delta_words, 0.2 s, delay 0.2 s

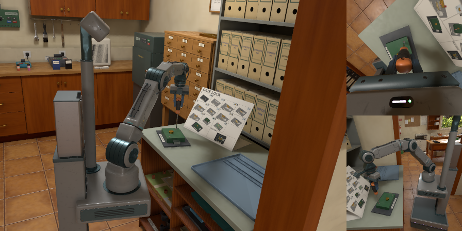R 67 547 1680, 0 100 1, 100 0 0, 32. Base. Camera 750, 2 35 94, 100 -7 0

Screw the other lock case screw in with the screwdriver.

R left 2 down 3 cw 56 close 10 B500500500
